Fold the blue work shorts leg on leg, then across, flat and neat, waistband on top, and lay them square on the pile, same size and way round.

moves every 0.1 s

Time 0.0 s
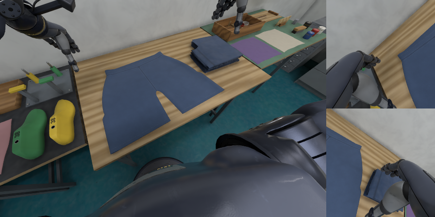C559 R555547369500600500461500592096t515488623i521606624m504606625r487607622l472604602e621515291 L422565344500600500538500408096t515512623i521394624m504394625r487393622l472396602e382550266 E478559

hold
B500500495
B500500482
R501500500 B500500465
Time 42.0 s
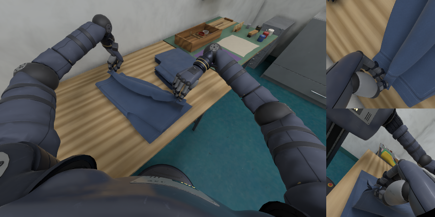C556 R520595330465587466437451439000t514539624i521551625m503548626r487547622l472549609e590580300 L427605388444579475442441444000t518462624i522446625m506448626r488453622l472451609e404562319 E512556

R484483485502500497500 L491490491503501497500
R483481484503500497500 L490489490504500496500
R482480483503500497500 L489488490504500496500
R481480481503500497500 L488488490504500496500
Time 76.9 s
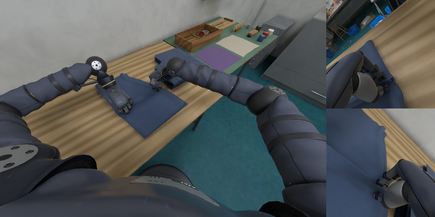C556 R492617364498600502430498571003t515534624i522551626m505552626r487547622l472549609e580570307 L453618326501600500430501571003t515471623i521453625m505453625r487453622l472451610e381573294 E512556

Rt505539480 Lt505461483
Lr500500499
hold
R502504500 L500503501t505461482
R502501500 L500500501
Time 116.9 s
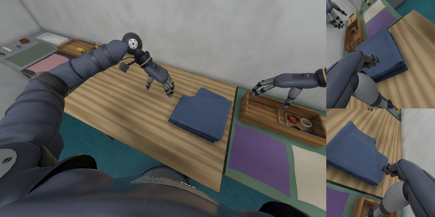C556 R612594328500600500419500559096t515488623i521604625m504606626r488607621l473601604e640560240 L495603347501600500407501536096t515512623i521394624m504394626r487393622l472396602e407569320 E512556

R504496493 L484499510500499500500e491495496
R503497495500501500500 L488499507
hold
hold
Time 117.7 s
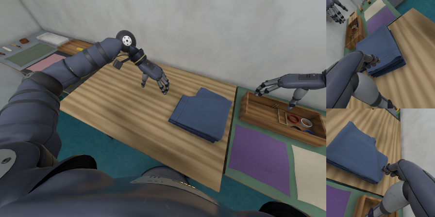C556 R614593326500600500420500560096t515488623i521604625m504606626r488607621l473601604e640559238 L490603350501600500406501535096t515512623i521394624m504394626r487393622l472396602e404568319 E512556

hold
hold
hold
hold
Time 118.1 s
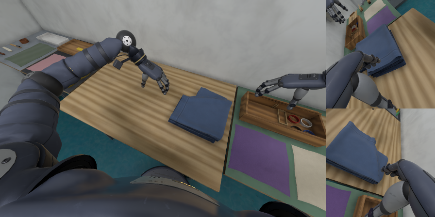C556 R614592326500600500420500560096t515488623i521604625m504606626r488607621l473601604e640559238 L490603350500600500406501535096t515512623i521394624m504394626r487393622l472396602e404568319 E512556

done
